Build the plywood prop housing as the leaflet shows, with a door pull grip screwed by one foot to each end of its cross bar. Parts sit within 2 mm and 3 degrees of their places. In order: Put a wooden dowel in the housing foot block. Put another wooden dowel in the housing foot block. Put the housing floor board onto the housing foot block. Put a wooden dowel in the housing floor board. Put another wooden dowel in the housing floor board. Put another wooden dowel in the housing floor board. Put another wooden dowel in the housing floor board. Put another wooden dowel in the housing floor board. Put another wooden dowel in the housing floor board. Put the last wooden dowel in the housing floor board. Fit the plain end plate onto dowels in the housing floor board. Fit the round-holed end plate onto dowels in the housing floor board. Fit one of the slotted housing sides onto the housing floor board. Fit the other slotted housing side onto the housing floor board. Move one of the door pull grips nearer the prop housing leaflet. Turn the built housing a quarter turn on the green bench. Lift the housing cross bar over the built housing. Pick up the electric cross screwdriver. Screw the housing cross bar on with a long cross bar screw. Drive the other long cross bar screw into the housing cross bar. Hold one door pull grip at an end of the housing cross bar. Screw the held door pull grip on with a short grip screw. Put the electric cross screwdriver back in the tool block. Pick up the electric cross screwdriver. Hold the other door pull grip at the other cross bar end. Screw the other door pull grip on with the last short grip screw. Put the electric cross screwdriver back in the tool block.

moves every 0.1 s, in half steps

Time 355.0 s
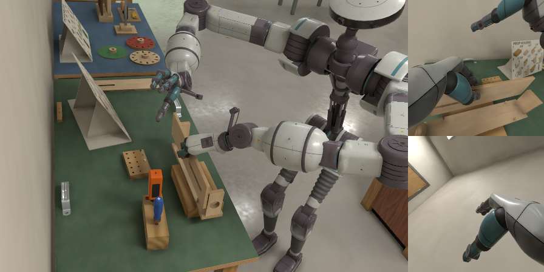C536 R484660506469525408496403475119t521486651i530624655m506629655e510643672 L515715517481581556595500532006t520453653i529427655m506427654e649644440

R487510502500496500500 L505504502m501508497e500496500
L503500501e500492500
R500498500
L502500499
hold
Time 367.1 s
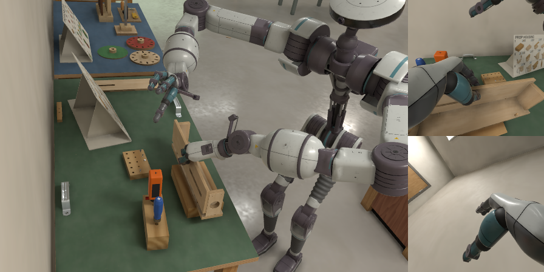C536 R483661506470525408496403475119t521486651i530624655m506629655e510643672 L516724520481581556594499534008t520455653i530427654m505426654e648651441

Li500499500
Lt501500500i500499500m500499500
Lt501502500i500497500m500497500
Lt501509500i500493500m500493500
Lt501513499i500490500m500490500
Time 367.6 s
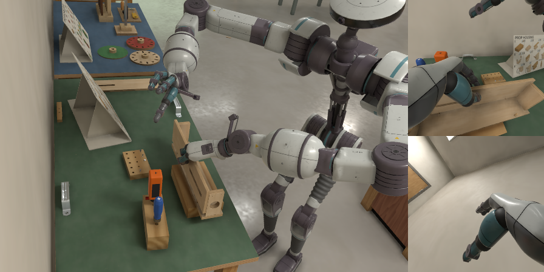C536 R483661506470525408496403475119t521486651i530624655m506629655e510643672 L516723520481580556594499533019t520460653i530421655m505420654e648651441

Lt501510500i500493500m500493500
Lt501505500i499497500m501498500
hold
L500498500
L500480500
L500460500
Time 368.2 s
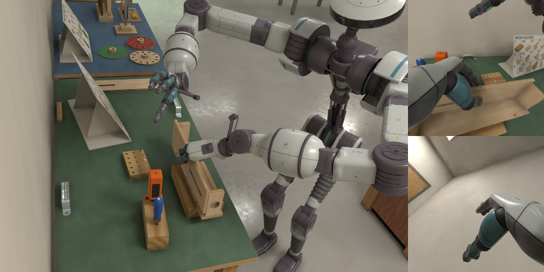C536 R483661506470525408496403475119t521486651i530624655m506629655e510643672 L516722520481580556594499534031t521468653i529416655m506417654e648650441

L500448500498500501500
L501450502496500500500
L503468505488498499500e493466503
L504486509481498498500
L506500513479500497500
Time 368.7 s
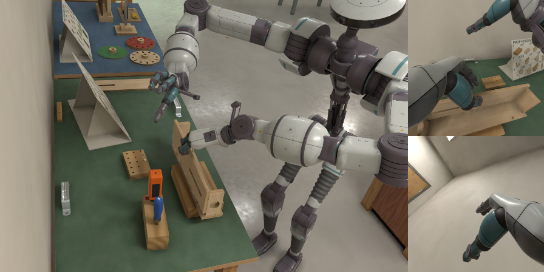C536 R483661506470525408496403475119t521486651i530624655m506629655e510643672 L517713521480585550594502534031t521468653i529416655m506417654e647642441

L505502511476500496500
L505498511476500496500
L506498513477500498500
L505500511477500498500
L505500511476500496500
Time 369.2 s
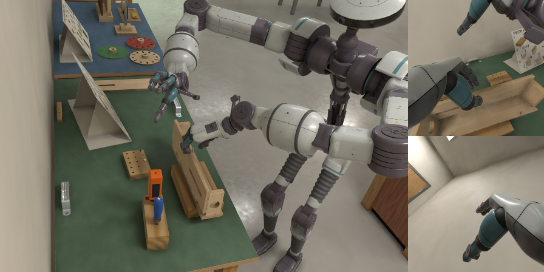C536 R483661506470525408496403475119t521486651i530624655m506629655e510643672 L519713522482593531594506534031t521468653i529416655m506417654e642637444

L505500511476498496500
L505500511477498498500e469470519
L506500513477500498500e467466523
L506500513476500496500
L506498513476500496500
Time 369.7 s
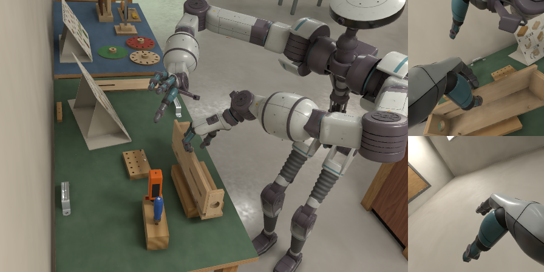C536 R483661506470525408496403475119t521486651i530624655m506629655e510643672 L520713524484598511594511533031t521468653i529416655m506417654e634630449

L505502511478500495500
L504502509480500496500
L503502507484498499500
L503510505
L501518502496500500500
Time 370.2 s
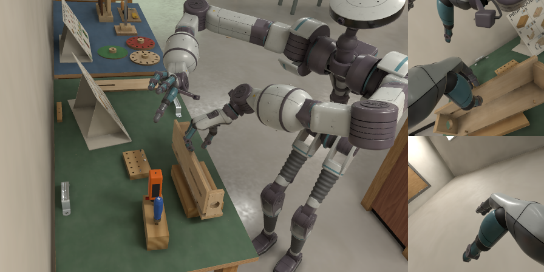C536 R483661506470525408496403475119t521486651i530624655m506629655e510643672 L521714526486599497594514531031t521468653i529416655m506417654e627626454

L500524500e493508503
L500526500
L500524500
L502532499501500497500
L500538500
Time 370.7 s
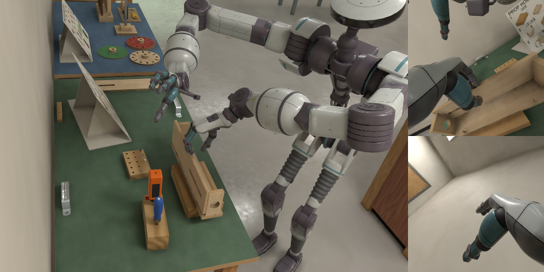C536 R483660506470525408496403475119t521486651i530624655m506629655e510643672 L521718526485599495594516531031t521468653i529417654m506417654e626629454

L500544500i501500501m500500501
L500548500e492522502
L500554500e487522506
L500558500m499499502
L500564500
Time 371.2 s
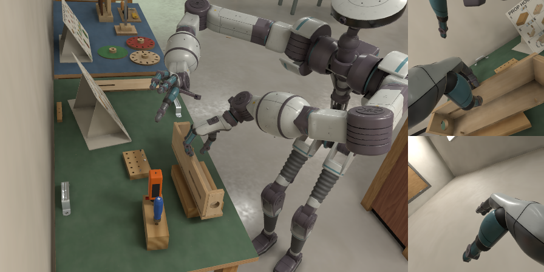C536 R484660506470525408496403475119t521486651i530624655m506629655e510643671 L521720526482598495593518531030t521468653i530418654m506418653e626632454

L502562499
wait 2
Li501498502m499498503
L500556500i502498502
hold
Li502497502m499497503
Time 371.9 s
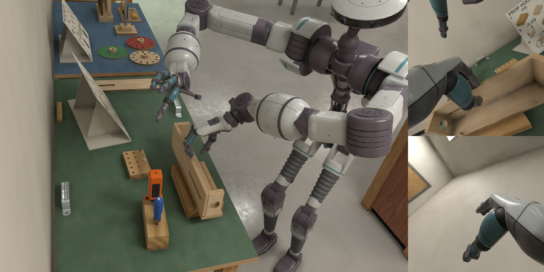C536 R484660506470525408496403475119t521486651i530624655m506629655e510643671 L521721526481598494593520531030t521468653i529418654m506417654e626633453

L500558500
L500562500
L499564498i502497501m500497503
L497568499
L497568499
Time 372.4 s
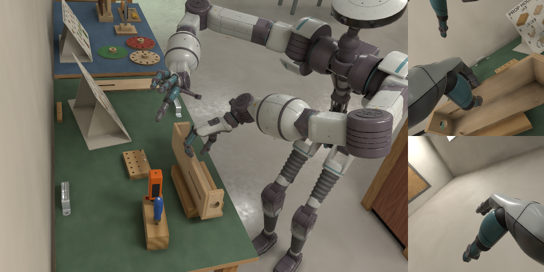C536 R484660506470525408497403475119t521486651i530624655m506629655e510643672 L521721526480598494593521531030t521468653i530417654m506417654e626634453

hold
hold
hold
hold
Li501497502
Lm500496504
hold
Li501496501
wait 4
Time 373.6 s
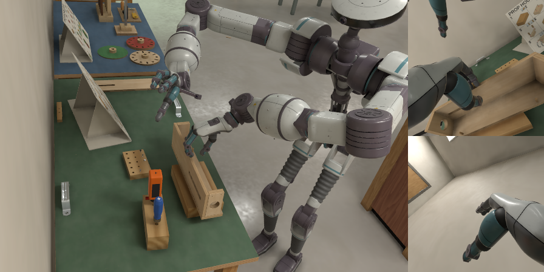C536 R484660506470525408497403475119t521486651i530624655m506629655e510643672 L521721526480598494593521531030t521468653i530417654m506417654e626634453

Li501496502
Lm500496505
Lm500495505
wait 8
Lm500494505
hold
hold
hold
R499512516497500499500 L497550499505500487500
R506518539496502495500 L498530501504500489500e495500503
R497526563494512487500 L497504499504500494500e501486502
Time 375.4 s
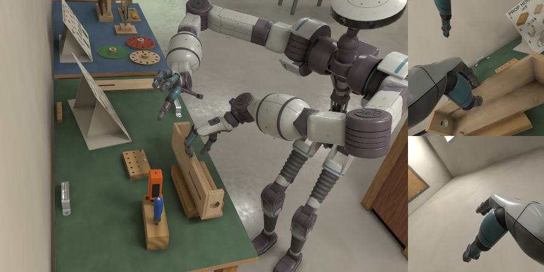C536 R485662512469524408494403477119t521486651i530624655m506629655e511645676 L521721526480598493593521531032t521468653i531414656m506417655e626633453

R482528578494520478500 L497474499503500496500e508474498
R472528585494526474500 L497448499502500499500i499502499e511466499
R468530586496528473500 L503436501501500502500i499503498m500502497e514460498
R464530586499530474500 L504444503i499503499m500505496e510462502
R460534588500530473500 L503466501e507474501
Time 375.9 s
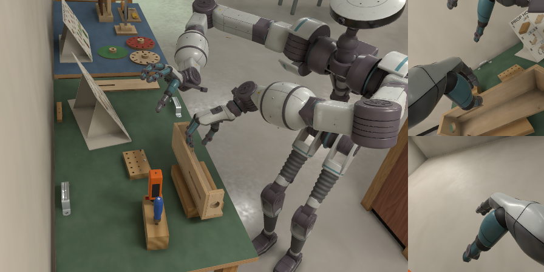C536 R477668534454529416468407485119t521486651i530624655m506629655e520647692 L521708526479598493592522531032t521468653i530416655m506415656e628625453

R456536588500530473500 L497486499
R452538590500530473500 L497500499m500501499
R453538591500530473500
R454536593500530473500
R456534594500530473500
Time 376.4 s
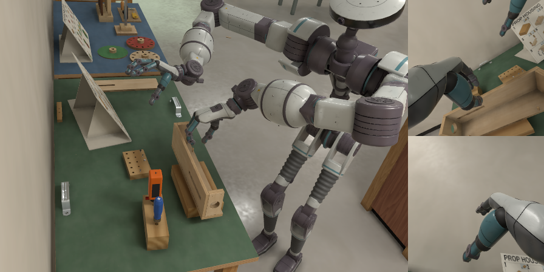C536 R464677559442542430444417497119t521486651i530624655m506629655e530649705 L521707526479598494592521531031t521468653i530417655m506417654e629623453

R455536595500530473500
R455538595500530473500
R455538595500530473500e539508535
R456538594500528473500e538510533
R456538594501528475500e536510529
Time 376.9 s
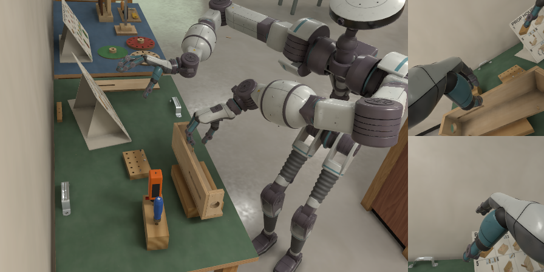C536 R452687584438556445427433514119t521486651i530624655m506629655e541650716 L521707526480598494592521531031t521468653i530417655m506417654e629623453

R457536596501530475500
R459540595501530475500
R461542594500528473500
R462540596502528472500
R464540595503530474500
